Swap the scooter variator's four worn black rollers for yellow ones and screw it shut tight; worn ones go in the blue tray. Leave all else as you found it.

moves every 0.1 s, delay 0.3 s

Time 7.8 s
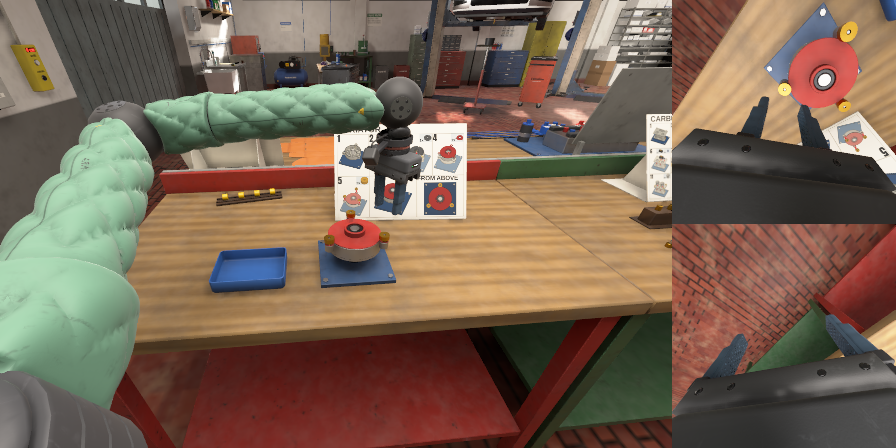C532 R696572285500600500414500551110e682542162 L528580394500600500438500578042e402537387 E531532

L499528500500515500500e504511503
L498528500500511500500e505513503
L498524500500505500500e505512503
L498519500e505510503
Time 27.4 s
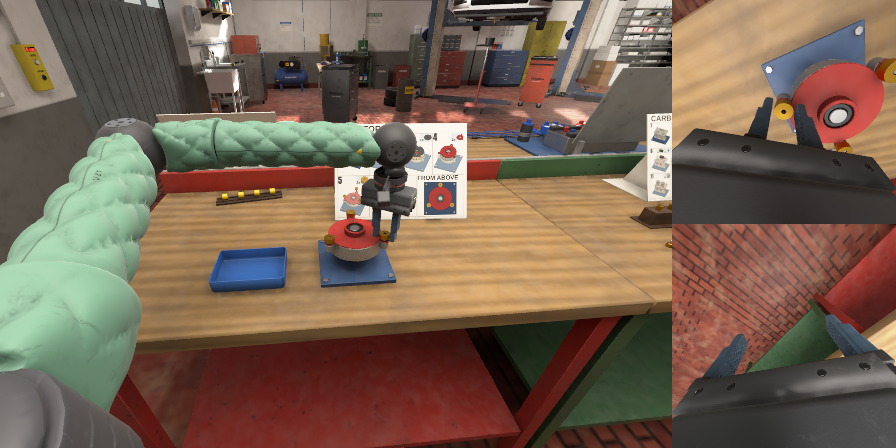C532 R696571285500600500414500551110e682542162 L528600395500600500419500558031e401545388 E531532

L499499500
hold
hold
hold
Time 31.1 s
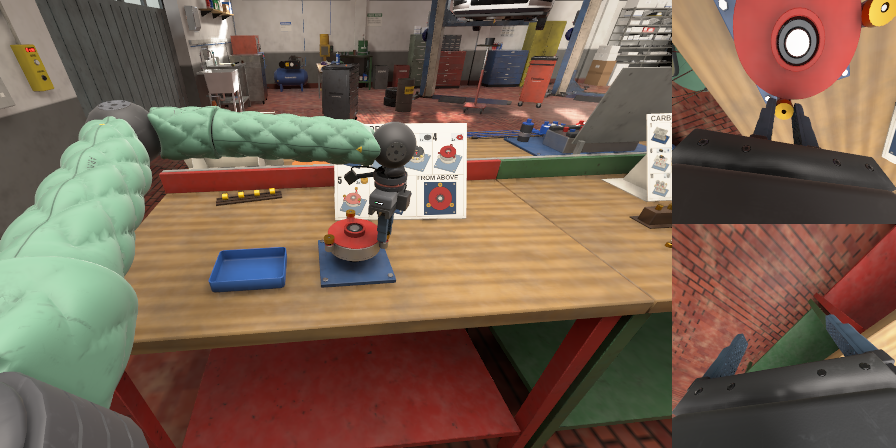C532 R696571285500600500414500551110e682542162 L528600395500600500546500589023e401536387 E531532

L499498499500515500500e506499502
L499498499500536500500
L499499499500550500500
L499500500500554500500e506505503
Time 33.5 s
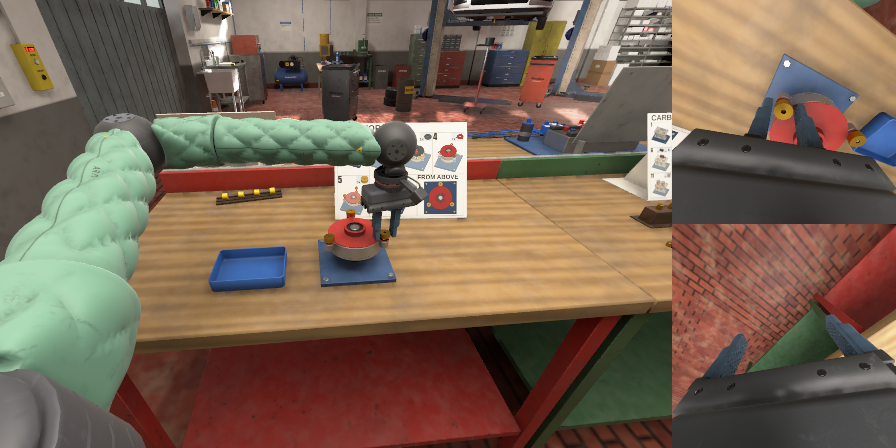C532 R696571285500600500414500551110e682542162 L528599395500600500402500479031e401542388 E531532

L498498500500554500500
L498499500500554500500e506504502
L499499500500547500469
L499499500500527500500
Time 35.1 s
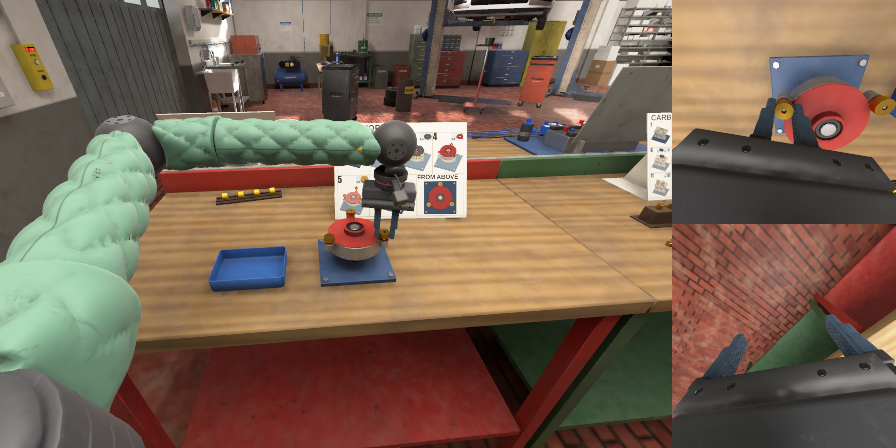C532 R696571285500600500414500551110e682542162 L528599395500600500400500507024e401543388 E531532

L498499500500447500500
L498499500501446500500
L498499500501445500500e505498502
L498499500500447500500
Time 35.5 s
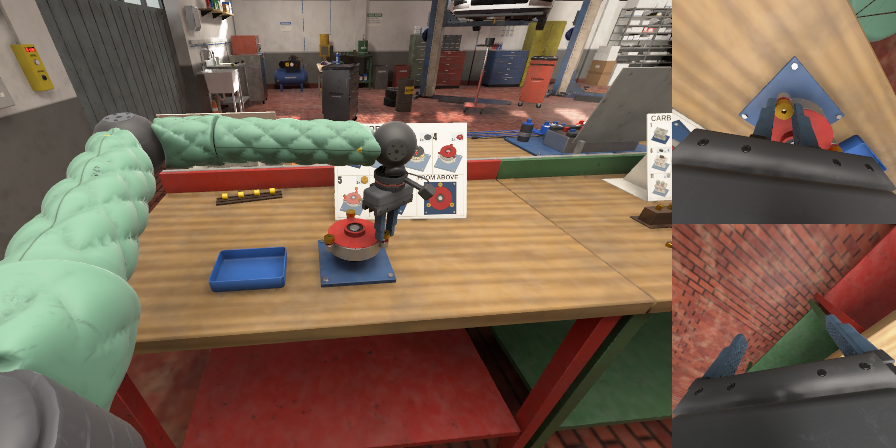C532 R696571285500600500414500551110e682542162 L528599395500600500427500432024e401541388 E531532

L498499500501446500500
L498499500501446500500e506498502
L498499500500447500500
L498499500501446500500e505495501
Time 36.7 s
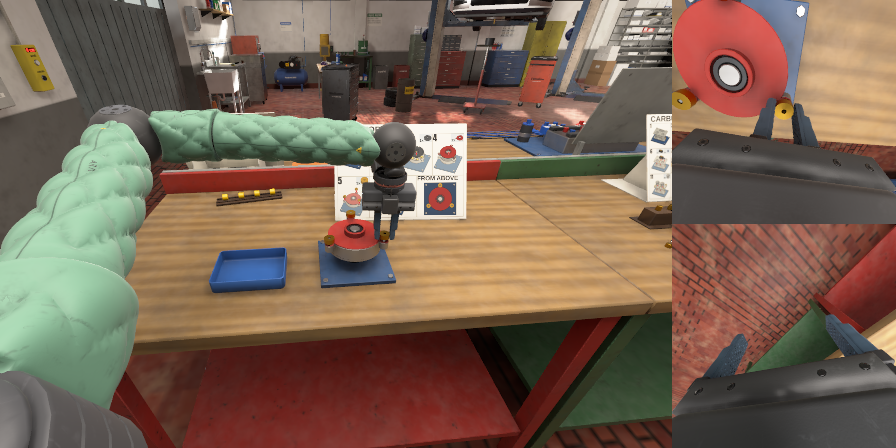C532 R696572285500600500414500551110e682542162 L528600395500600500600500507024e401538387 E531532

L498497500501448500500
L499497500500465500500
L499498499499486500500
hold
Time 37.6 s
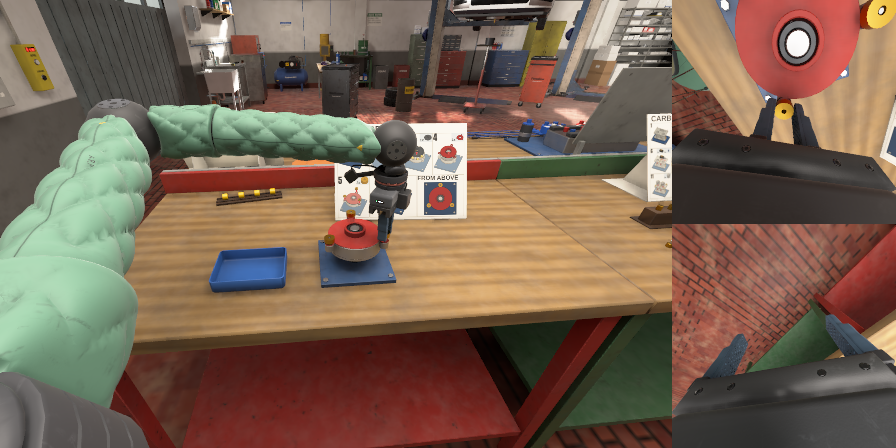C532 R696572285500600500414500551110e682542162 L528599395500600500546500589024e401536387 E531532

L491475503500516500500
L482481509500528500500e489496495
L471492515500538500500
L460498520500542500500
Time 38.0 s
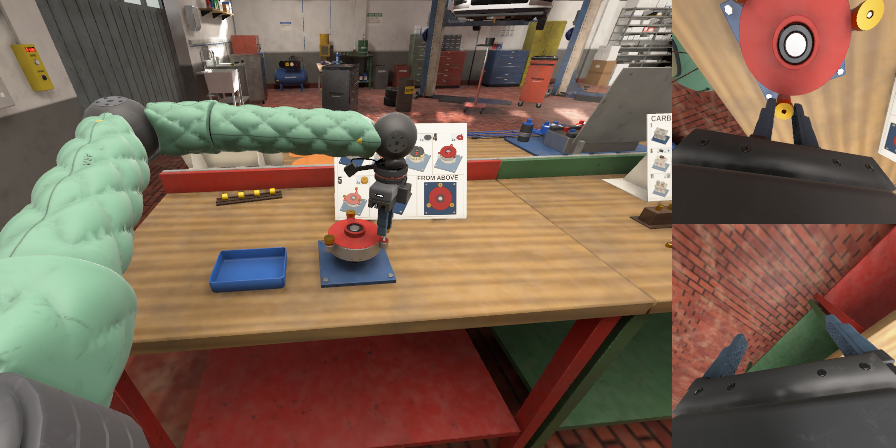C532 R696572285500600500414500551110e682542162 L527594395500600500550500587024e401534386 E531532

L452499524500543500500
L448499526500544500500e465513484
L447499527500544500500e465510482
L448502526500543500500e469510482
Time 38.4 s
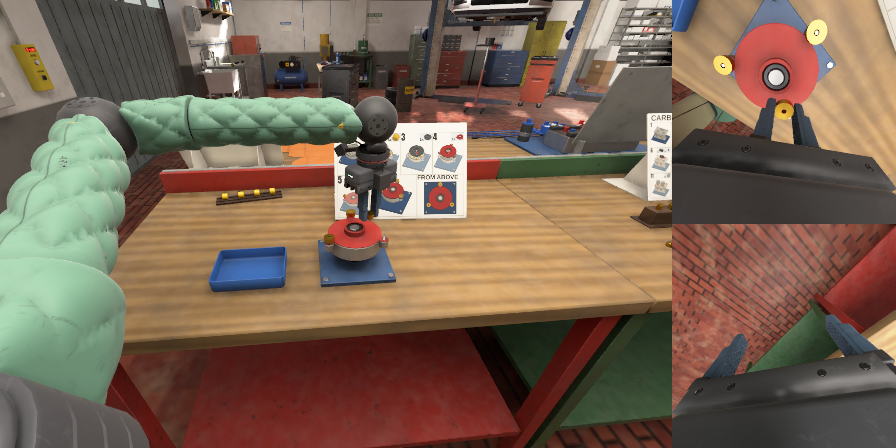C532 R696571285500600500414500551110e682542162 L516589401500600500586500551024e390535382 E531532

L447509527501543500500e471514482
L451520526501543500500e475517484
L454536524500544501500e479517486
L460550520500544501500e483516488
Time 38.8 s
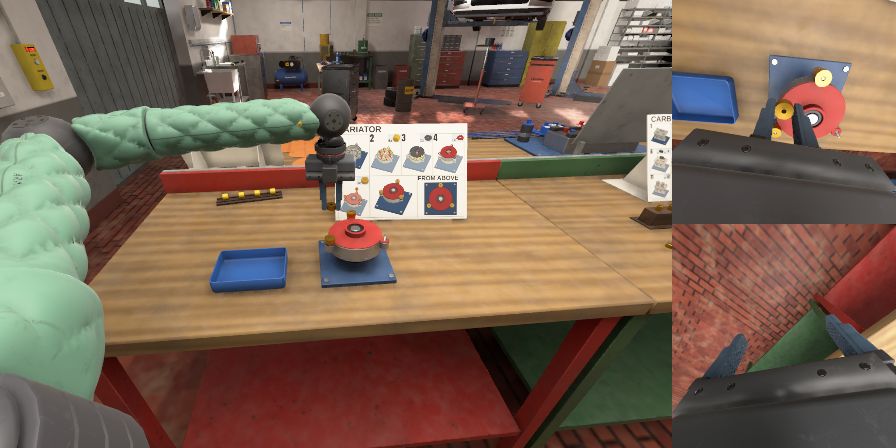C532 R696572285500600500414500551110e682542162 L494590413500600500599500487024e373541373 E531532

L472554514501543500500
L483548508501535500500
L492537503500520500500
L498523500500508500500
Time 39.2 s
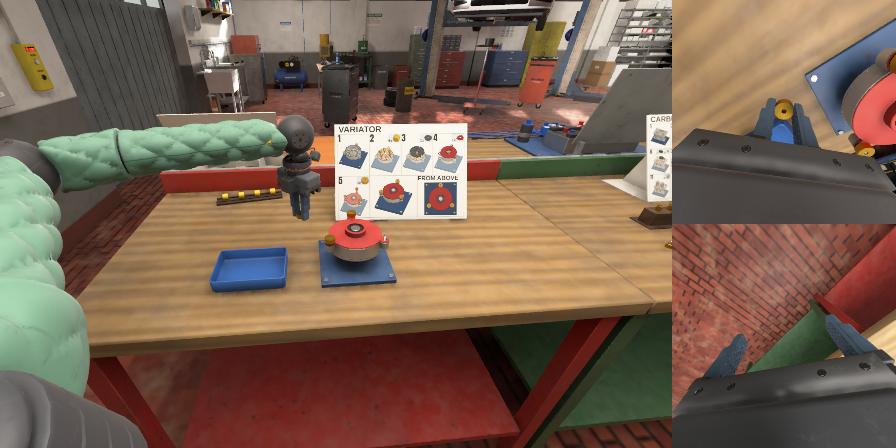C532 R697571286500600500414500551110e683542162 L474605424500600500570500429024e362548365 E531532

L500510499
L500503499
hold
L499499499
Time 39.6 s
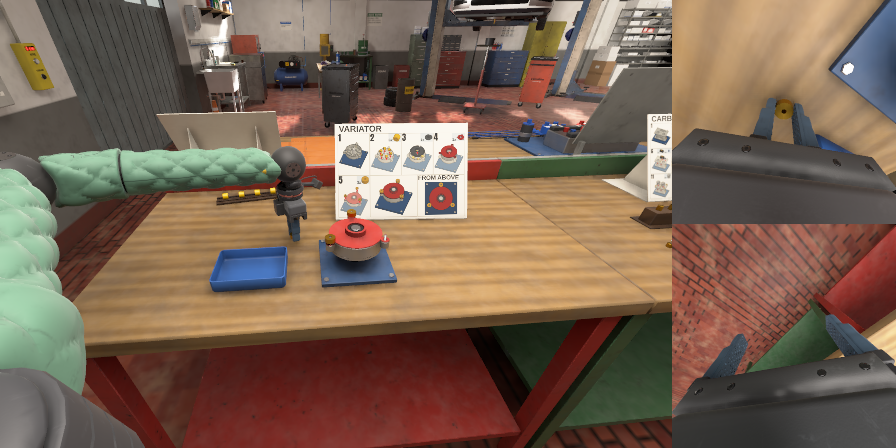C532 R696571285500600500414500551110e683542162 L470622426499600500542500409024e360552364 E531532

hold
hold
L500498499500500499512
L500497499500501499500
L499491499500507500500
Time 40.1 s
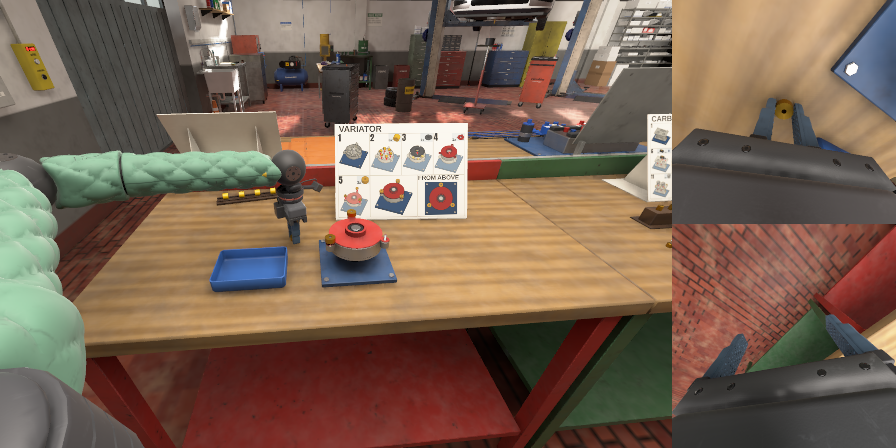C532 R696571285500600500414500551110e683542162 L470623426500600500542500409024e360553364 E531532

L500482499500515500506
L505467498500530500500e506491505
L511452497500545500500e510486508
L523443497500553500500e519484515
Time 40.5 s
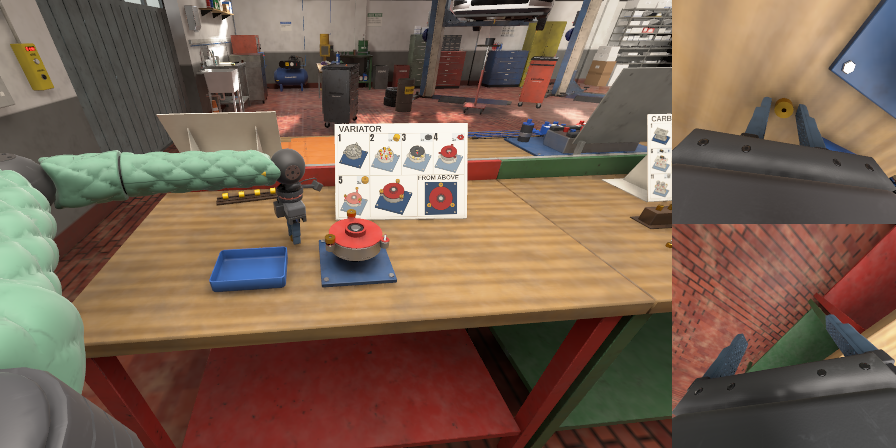C532 R696571285500600500414500551110e683542162 L470623426500600500540500408036e360553364 E531532

L534444495500555500500e530482522
L546456494500554500500
L552469493500553500500
L553484493500554500500
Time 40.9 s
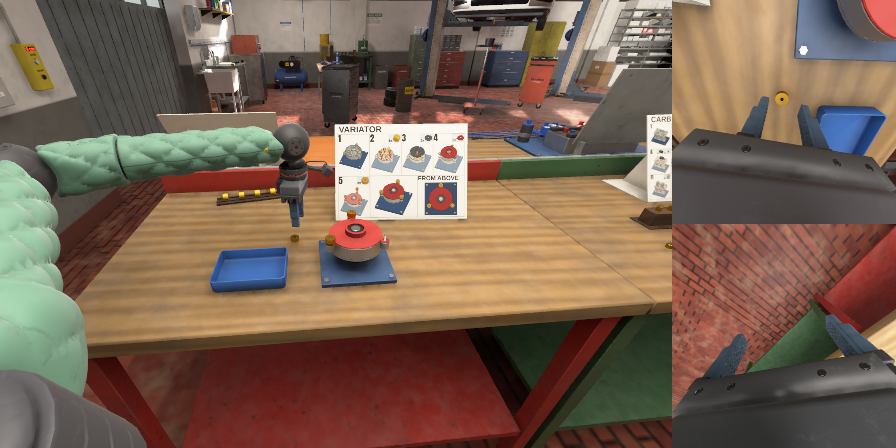C532 R696571285500600500414500551110e683542162 L475604425500600500478500402042e363548366 E531532

L549495493500555500500e543492525
L537502494500554500500e535495519
L525506496500554499500e526502514
L513516498500555499500e518508510
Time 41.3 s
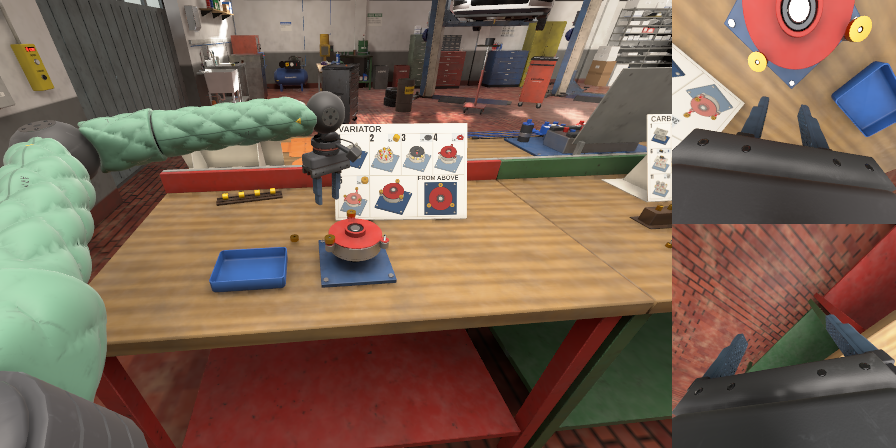C532 R696572286500600500414500551110e682542162 L497590423500600500413500450042e379542377 E531532

L504524499500552500500e509511506
L500520499501547500500e506510504
L499512499500541500460e504508503
L498503500500525500460e506502503
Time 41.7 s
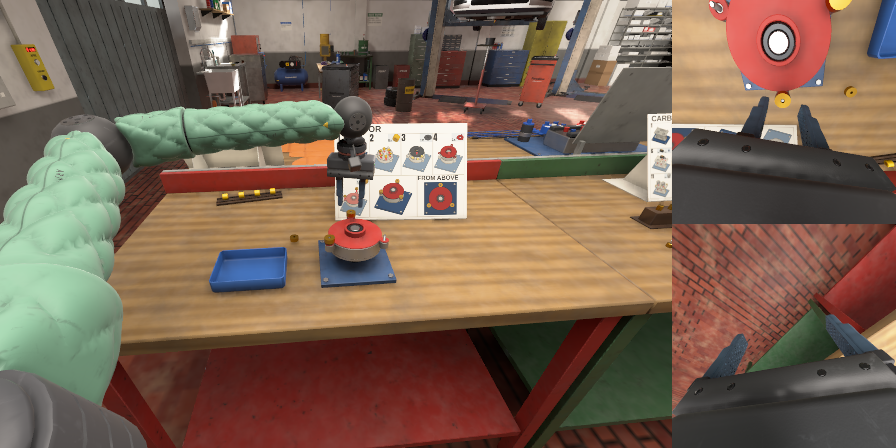C532 R696572285500600500414500551110e682542162 L509594421500600500405500530042e388542382 E531532

L498500500500508500460
hold
hold
hold
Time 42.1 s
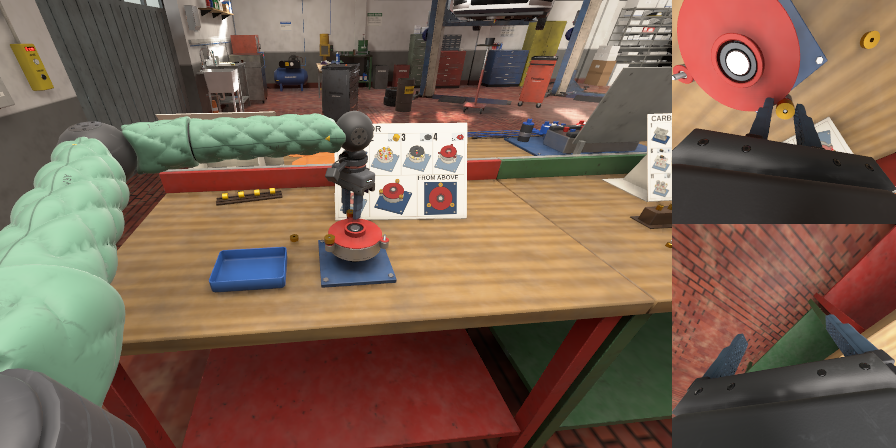C532 R696571285500600500414500551110e682542162 L509600421500600500436500577024e389544382 E531532

L499499499500477499500
L499499500500455499500
L499499500500446500500e506499503
L499499500500446500500
L499499500500445500500
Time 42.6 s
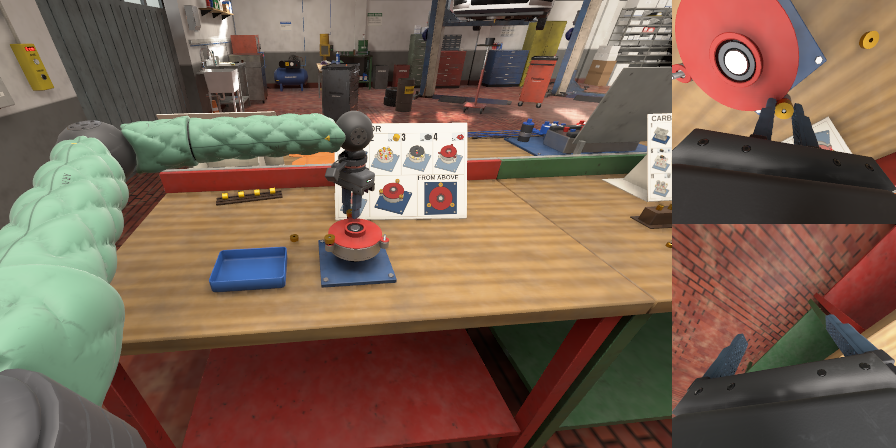C532 R696571285500600500414500551110e682542162 L509600421500600500428500569024e389544382 E531532

L499499500500446500500e504499502
L499499500500446500500
L499499500500445500500
L499499500500447500500e504497502
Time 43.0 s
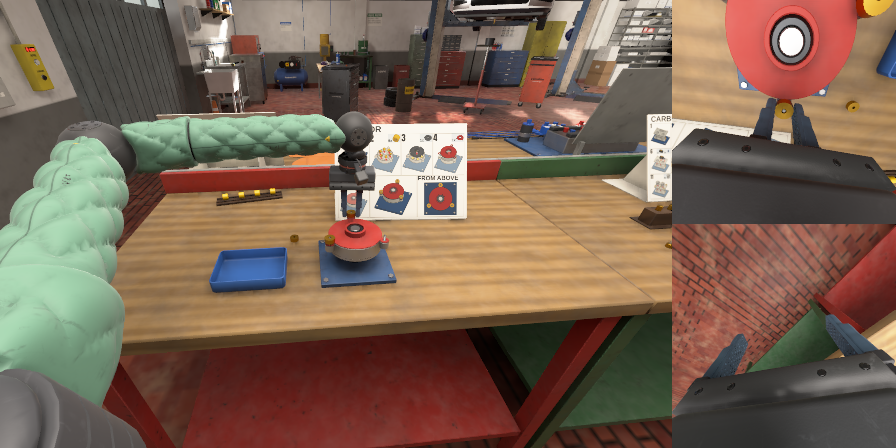C532 R696572285500600500414500551110e682542162 L509600421500600500400500495024e389544382 E531532

L499499500500447500500
L499499500500445500500
L499499500500446500500e504499502
L499499500500447500500
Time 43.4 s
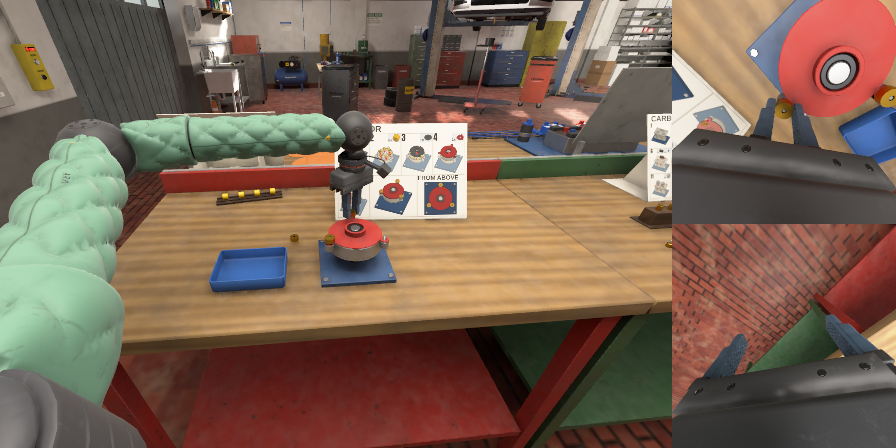C532 R696571285500600500414500551110e682542162 L509600421500600500435500424024e389543382 E531532

L499499500500446500500
L499499500500446500500e504498502
L499499500500446500500
L499499500500446500500
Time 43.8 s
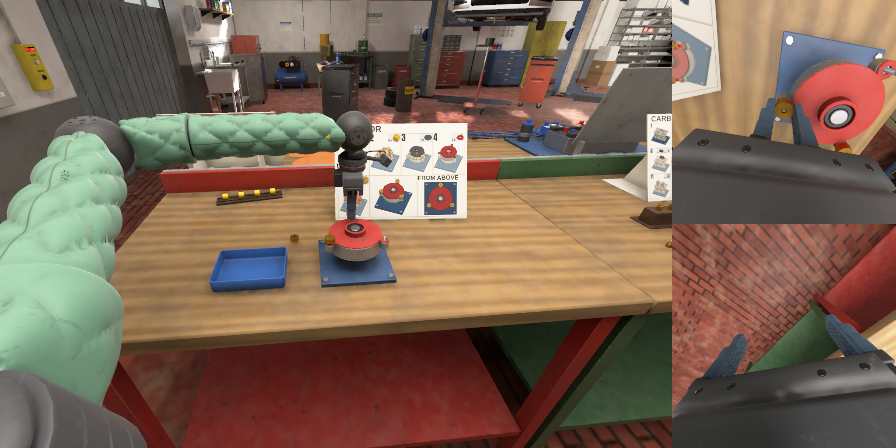C532 R696571285500600500414500551110e682542162 L509600421500600500511500401024e389542382 E531532

L499499500500445500500e504498502
L499499500500445500500
L499499500500447500500
L499499500500447500500e504498502
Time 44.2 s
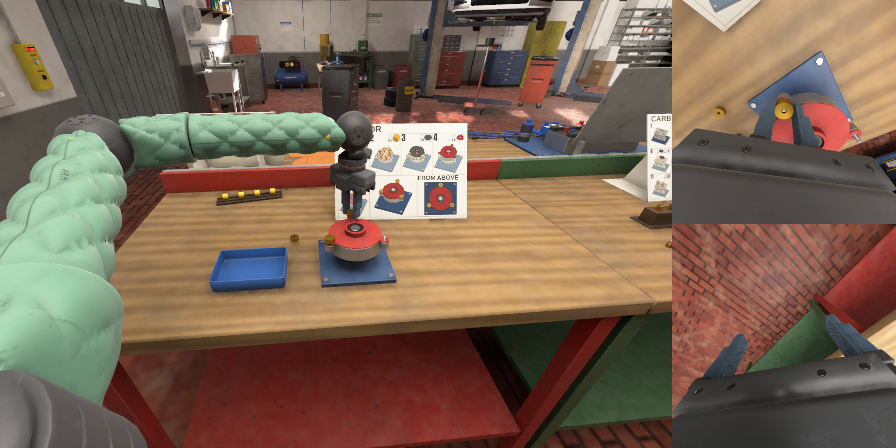C532 R696571285500600500414500551110e682542162 L509600421500600500580500440024e389541382 E531532

L499499500500446500500
L499499500500446500500e505496502
L499499500500445500500
L499499500500446500500
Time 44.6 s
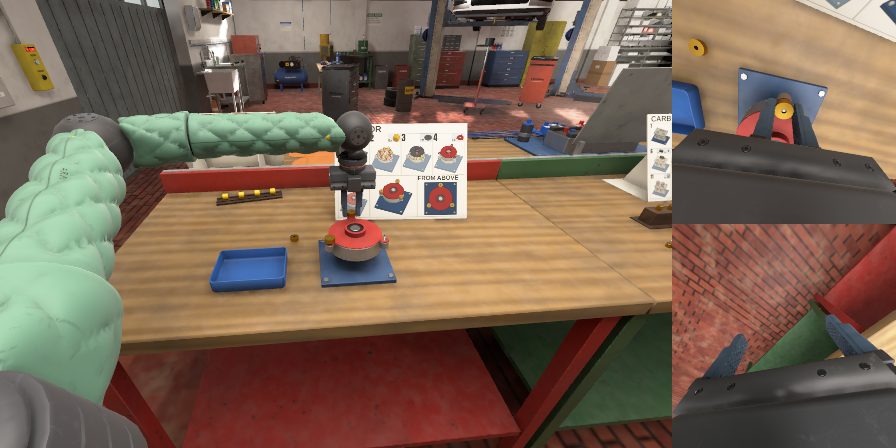C532 R696572285500600500414500551110e682542162 L509600421500600500598500518024e389540382 E531532

L499499500500446500510e507497503
L499499500500460500508
L499499500500482500500
hold
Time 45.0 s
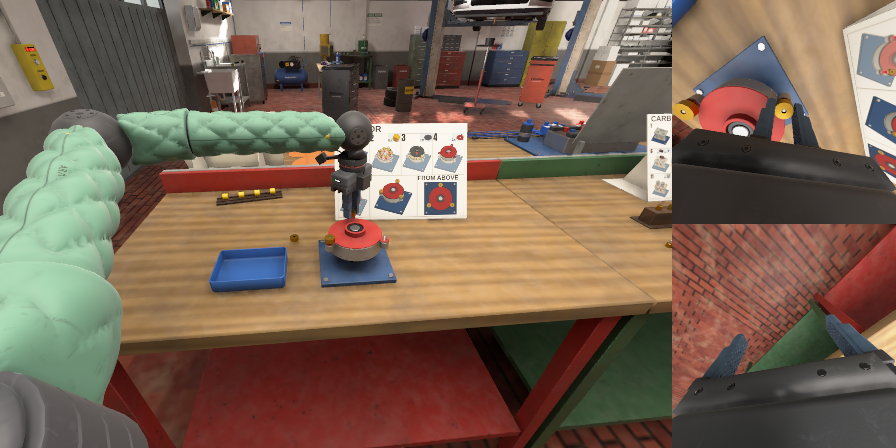C532 R696571285500600500414500551110e682542162 L509600421500600500563500578024e389539382 E531532

hold
L498498499500515500500
L498498499500537500500
L498499500500550500500
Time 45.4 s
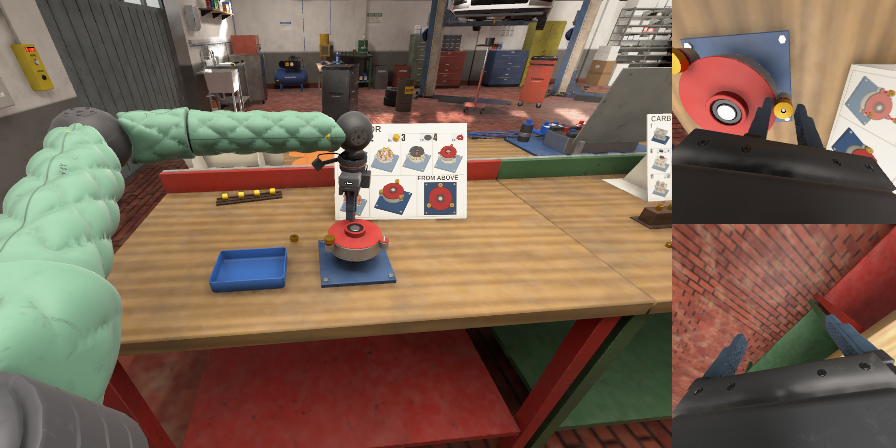C532 R696572285500600500414500551110e682542162 L510600421500600500521500598032e389538382 E531532

L499500500500554500500e505502503
L499500500500554500500
L499498499500554500500
L498499499500555500500e503503502
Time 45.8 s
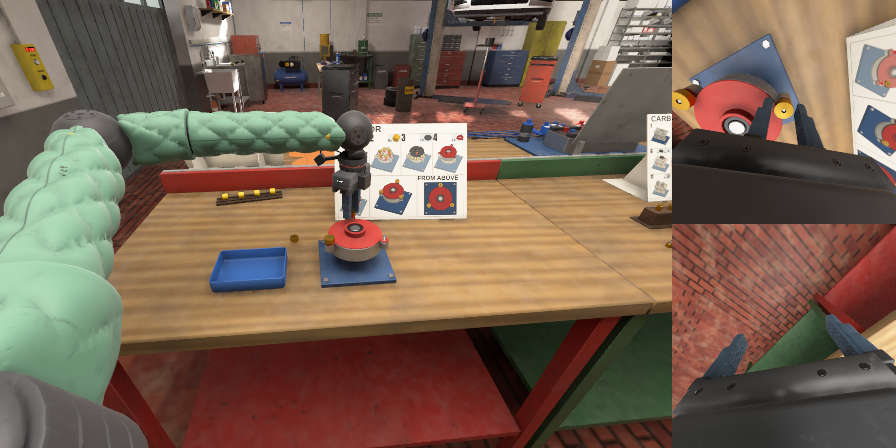C532 R696572285500600500414500551110e682542162 L509600421500600500562500579032e389540382 E531532

L498499499500554499500
L499499500500554499500
L499499500500554500500e505503503
L498499500500554500500
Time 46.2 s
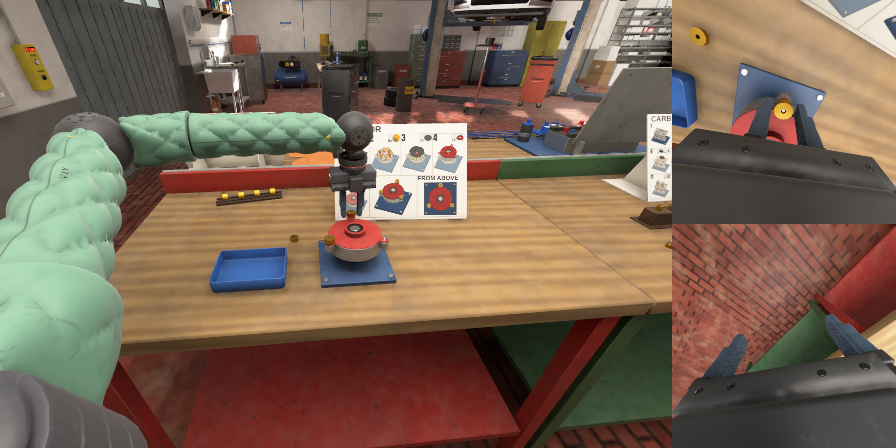C532 R696572285500600500414500551110e682542162 L509600421500600500600500509032e389540382 E531532

L498499499500555500500e506501503
L499499499500553500500
L499498499500554500500
L498499500500554500500e505504503
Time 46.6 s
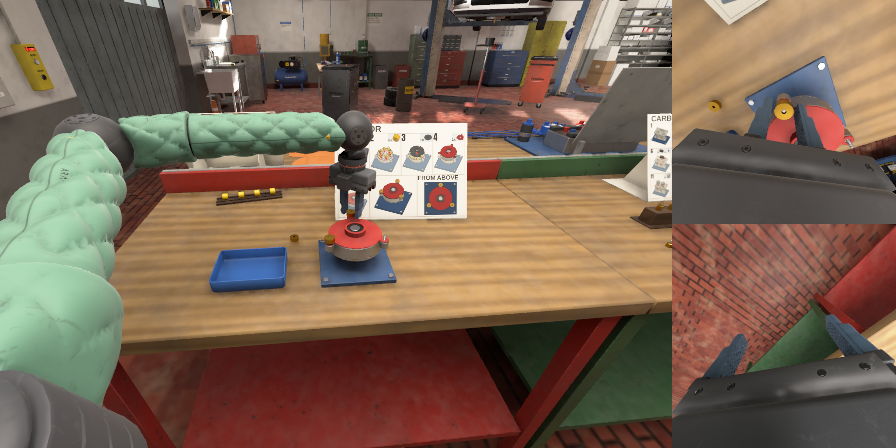C532 R696571285500600500414500551110e682542162 L509600421500600500574500433032e389541382 E531532

L499499500500553499500
L499499500500553499500e506502503
L498499499500554500500
L499499499500554500500
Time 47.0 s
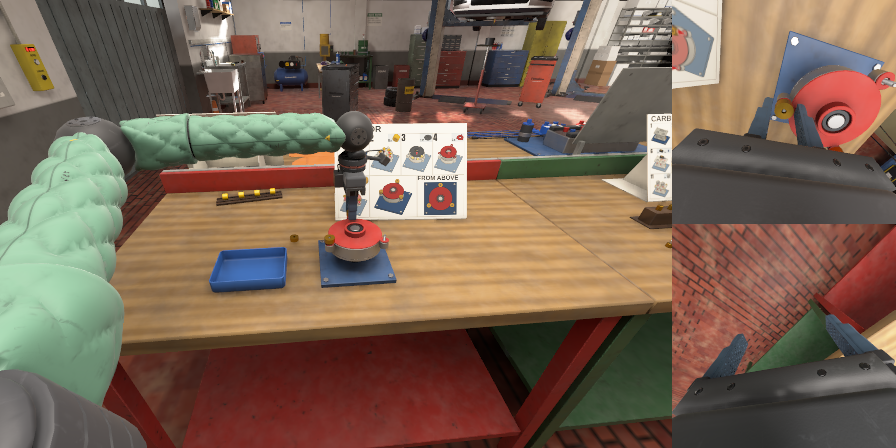C532 R696572285500600500414500551110e682542162 L509600421500600500502500400032e389542382 E531532

L499499499500553500500e506502503
L499499500500554500500
L499498500500554500500
L498499500500554500500e506501503
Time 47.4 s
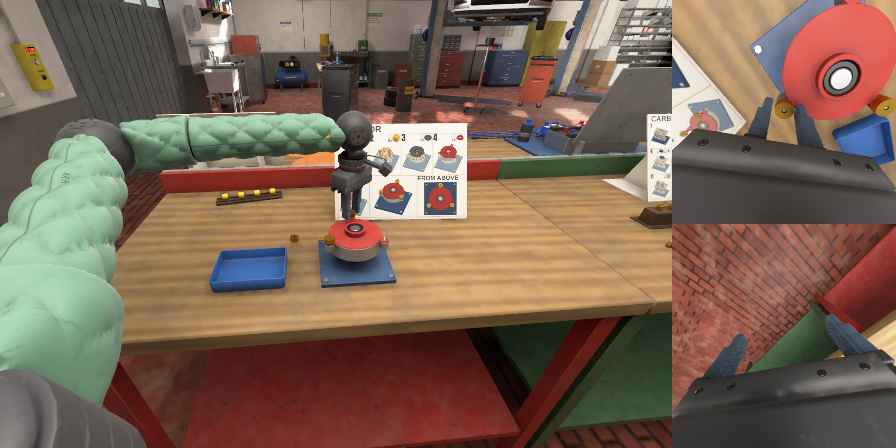C532 R696572285500600500414500551110e682542162 L509600421500600500429500430032e389544382 E531532

L498499500500553500500
L498499499500553500500
L499499499500553500500e506502503
L499499500500548500468
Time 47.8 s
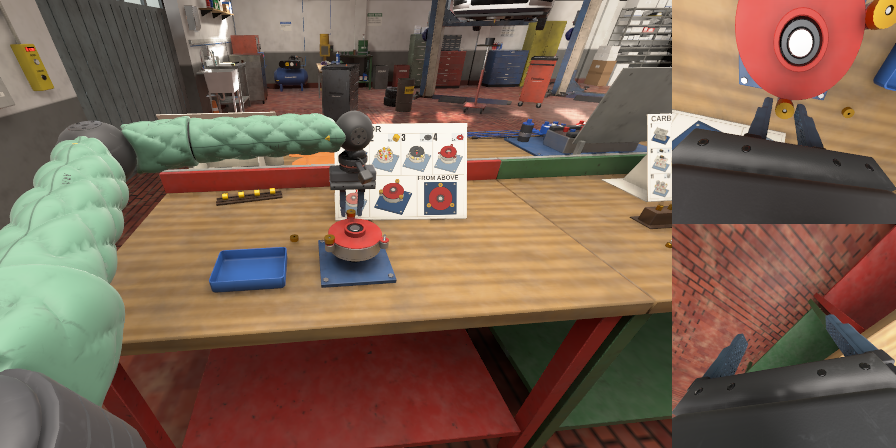C532 R696572285500600500414500551110e682542162 L510600421500600500400500494032e389544382 E531532

L499499500500527500500
hold
hold
hold
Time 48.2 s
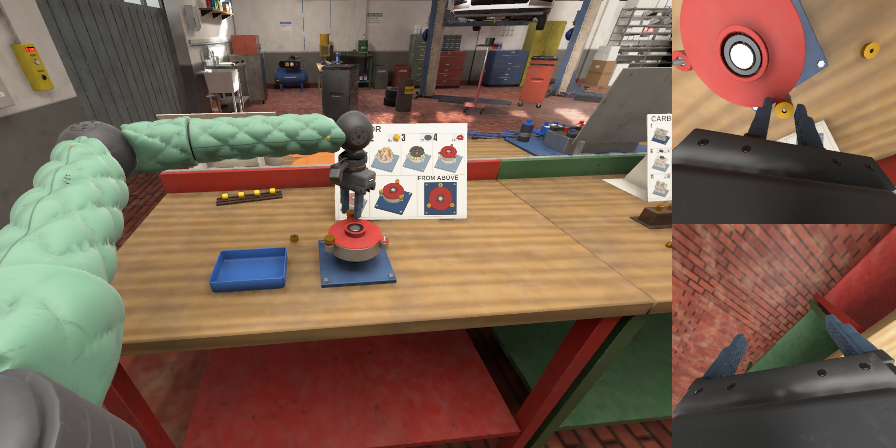C532 R696572285500600500414500551110e682542162 L510600421500600500432500573032e389544382 E531532

hold
L498499499500493500500
L498499499500473500500
L498499499500454500500e504499502
L498499499500448500500
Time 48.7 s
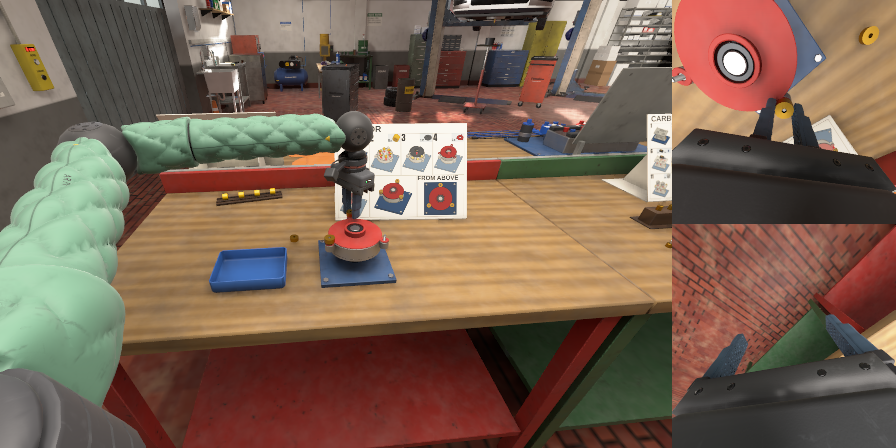C532 R696572285500600500414500551110e682542162 L510600421500600500437500578024e389545382 E531532

L498499499500446500500
L499499499500446500500e504497502
L499499499500445500500
L499499499500447500500
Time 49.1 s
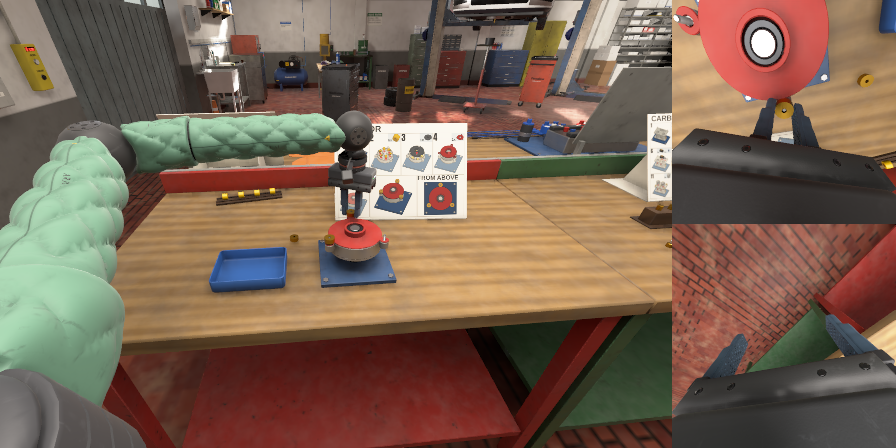C532 R696572285500600500414500551110e682542162 L509600421500600500405500530024e388544382 E531532

L499499499500446500500
L499499499500445500500e504498502
L499499499500446500500
L499499499500446500500
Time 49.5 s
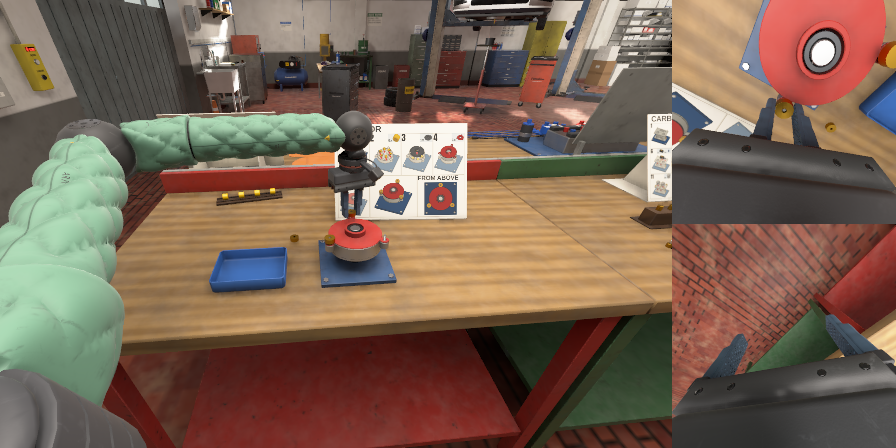C532 R696572285500600500414500551110e682542162 L509600421500600500412500452024e389543382 E531532

L499499500500446500500e507498503
L500499500500446500500
L500499500500445500500
L500499500500447500500e506499503
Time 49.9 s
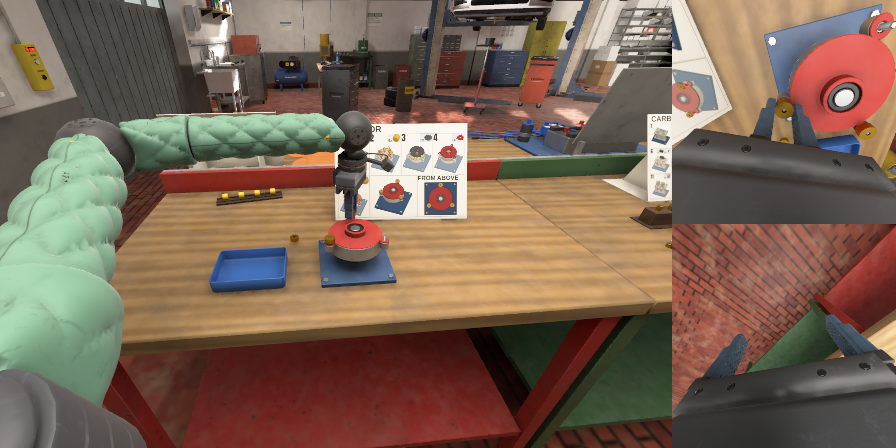C532 R696572285500600500414500551110e682542162 L509600421500600500476500403024e388543382 E531532

L500499500500446500500
L499499500500446500500e505496502
L499499501500446500500
L499499501500446500500
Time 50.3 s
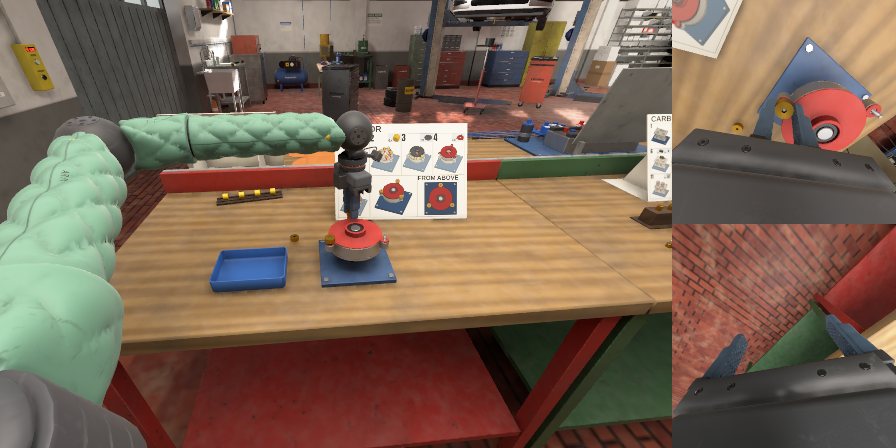C532 R696572285500600500414500551110e682542162 L509600421500600500554500416024e389542382 E531532

L499499501501446500500e504498502
L499499501501447500500
L499499501501445500500
L499499501500445500500e505496502
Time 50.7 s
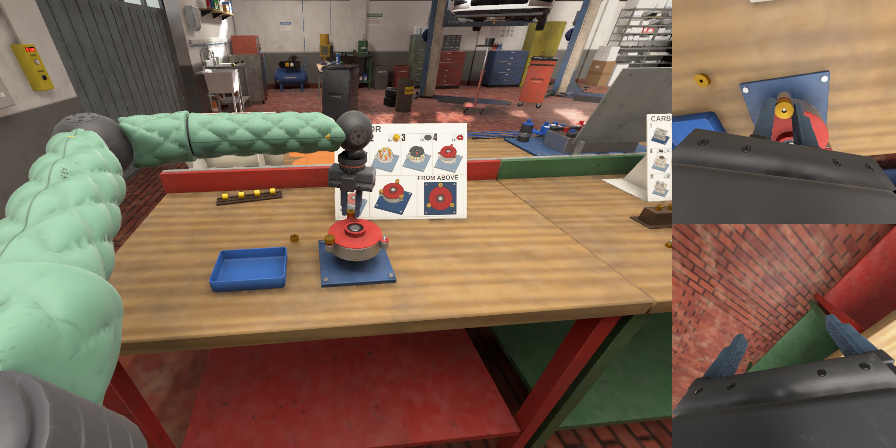C532 R696572285500600500414500551110e682542162 L509600421500600499598500482024e389541382 E531532

L499499501500445500500
L498499501500447500500
L498499501500448500510
L498499500500464500508
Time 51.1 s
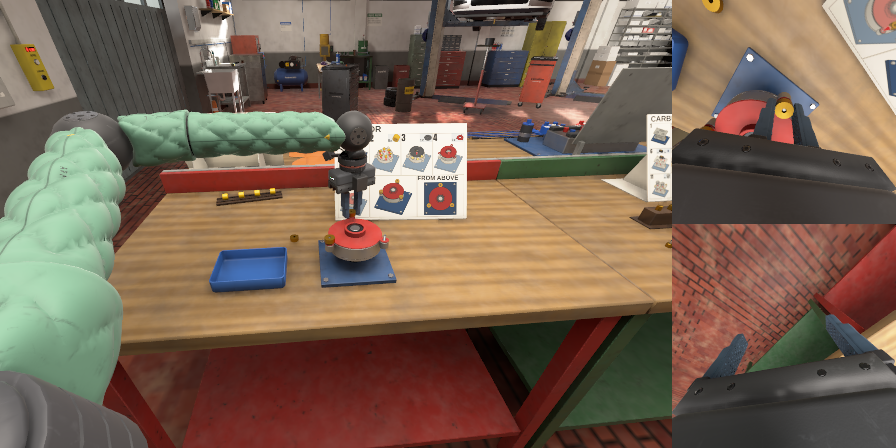C532 R696572285500600500414500551110e682542162 L510600421500600500580500559024e389539382 E531532

hold
L498499500500498500500
hold
hold
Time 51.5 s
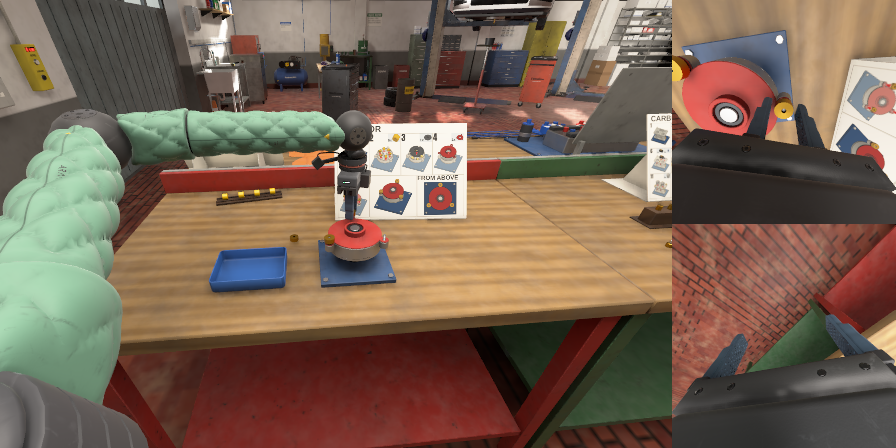C532 R696572285500600500414500551110e682542162 L509600421500600500523500597034e388539382 E531532

L499498499500523500500e507498503
L499498499500545500500
L499499500500554500500
L499499500500553500500e505502503
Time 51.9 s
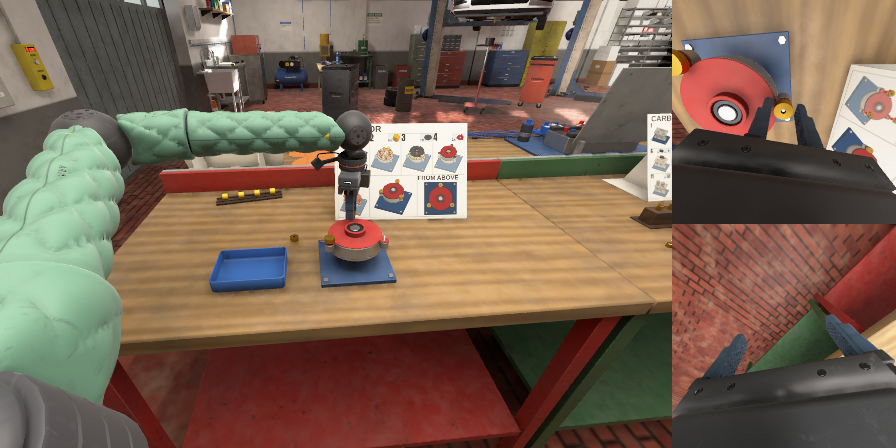C532 R696571285500600500414500551110e682542162 L509600421500600500525500597032e388539382 E531532

L498499499500553500500
L498499499501554500500
L498500500500554500500e505503503
L499498500500554500500
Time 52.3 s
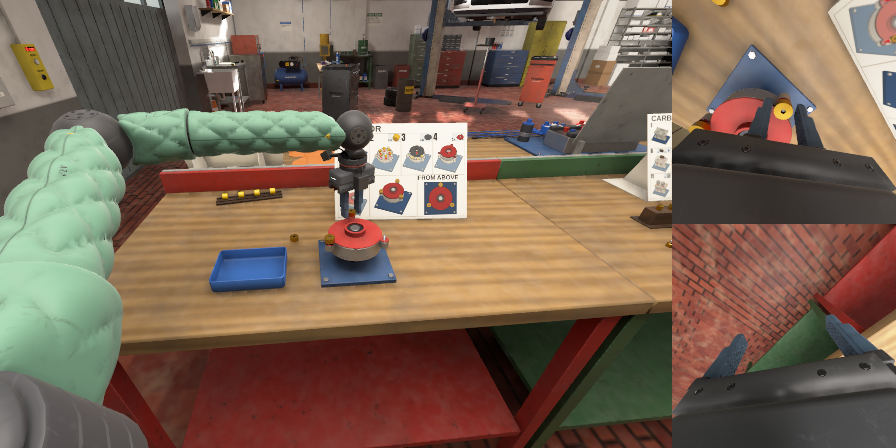C532 R696571285500600500414500551110e682542162 L509600421500600500581500558032e389539382 E531532

L499498500500553499500
L499499499500554499500e506502503
L498499499500553500500
L498499499500554500500
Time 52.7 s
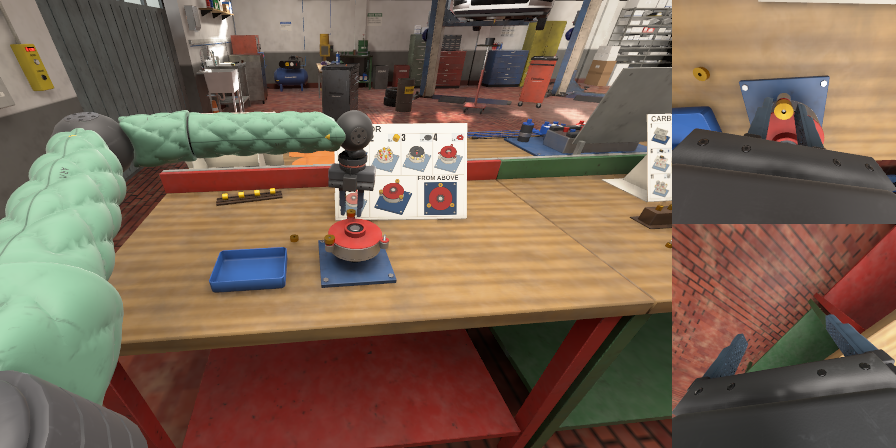C532 R696572285500600500414500551110e682542162 L509600421500600500595500470032e389540382 E531532

L498500500500554500500
L499499500500553500500e506501503
L499498500500554500500
L499498499500553499500
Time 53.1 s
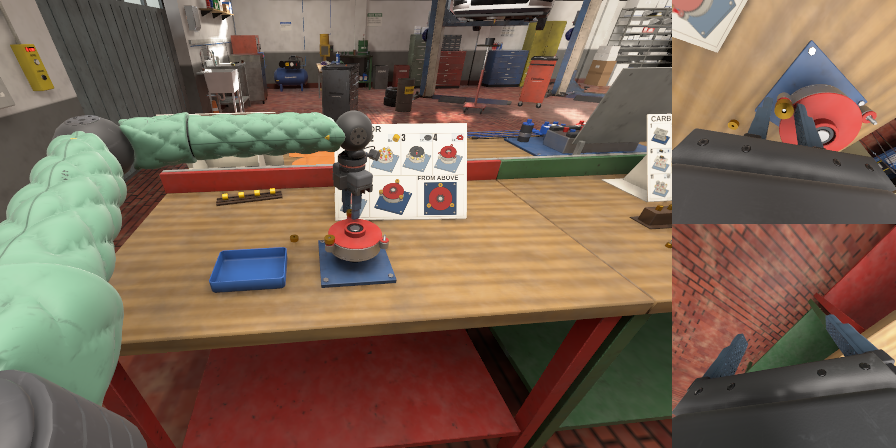C532 R696572285500600500414500551110e682542162 L509600421500600500544500410032e388542382 E531532

L499499499500555499500e506502503
L498499500500554500500
L498499500500554500500
L499500499500554500500
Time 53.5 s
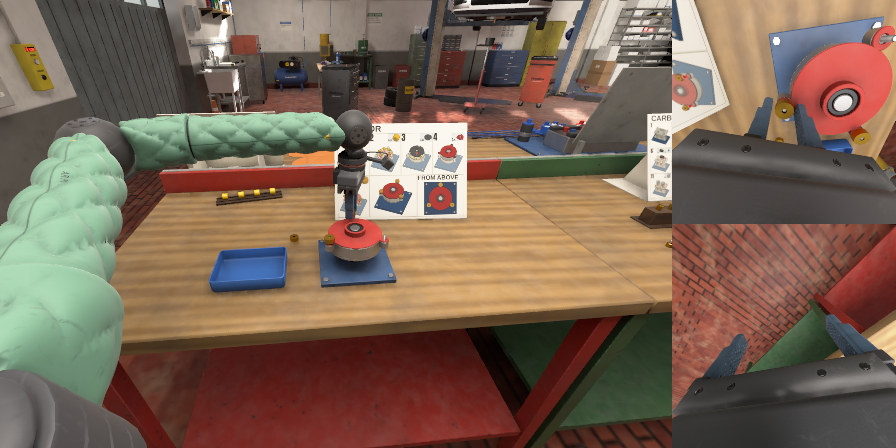C532 R696571285500600500414500551110e682542162 L509600421500600500464500407032e388543382 E531532

L499499499500553500500e506501503
L499498500500554500500
L499498500500553500500
L498500499500553500500e505504503
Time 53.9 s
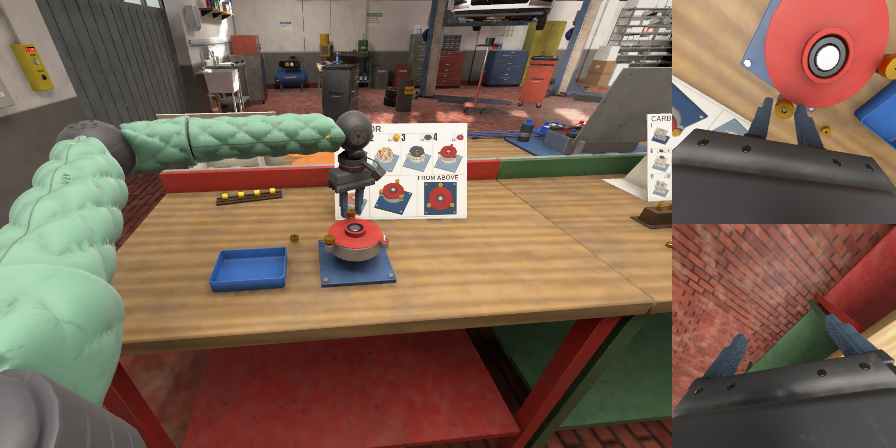C532 R696571285500600500414500551110e682542162 L509600421500600500407500463032e388544382 E531532

L498499499500553500500
L498499500500554500468e506501503
L499499500500540500500
L499499500500518500500
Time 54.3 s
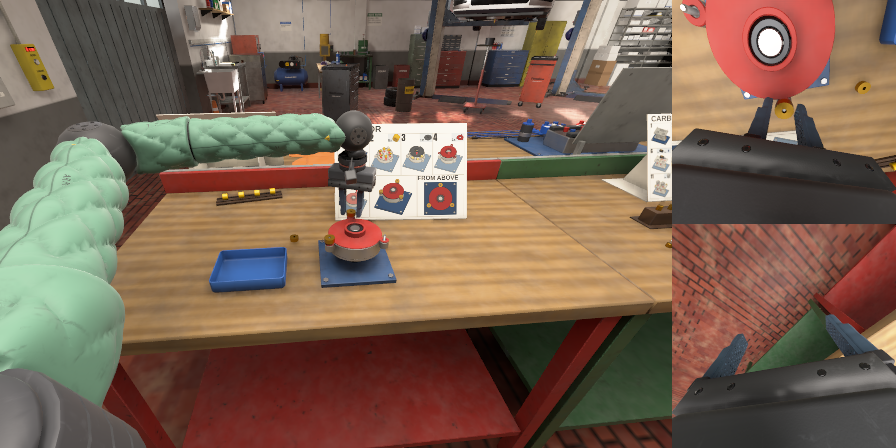C532 R696572285500600500414500551110e682543162 L509600421500600500409500541032e388545382 E531532

hold
hold
L499498500500485500500
L499498500500463500500
